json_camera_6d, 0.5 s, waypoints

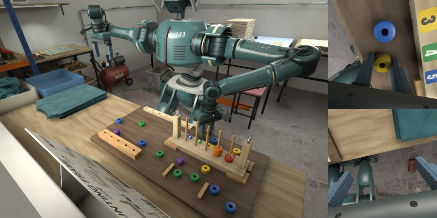R -323 -288 959, 3 85 52, -79 -30 53, 110. L 183 106 768, 2 85 53, -92 22 -31, 28. Base. Camera 530, -3 -85 -52
{"right": {"position": [-0.323, -0.288, 0.959], "rotation": [-0.614, 0.429, -0.663, -0.789, -0.303, 0.534], "gripper": 0.110}, "left": {"position": [0.183, 0.106, 0.768], "rotation": [0.384, 0.477, -0.791, -0.923, 0.221, -0.315], "gripper": 0.028}, "base": [0.000, 0.000, 0.000]}

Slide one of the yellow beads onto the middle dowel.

{"right": {"position": [-0.323, -0.288, 0.959], "rotation": [-0.614, 0.429, -0.663, -0.789, -0.303, 0.534], "gripper": 0.110}, "left": {"position": [0.180, 0.078, 0.743], "rotation": [0.383, 0.477, -0.791, -0.923, 0.220, -0.315], "gripper": 0.024}, "base": [0.000, 0.000, 0.000]}
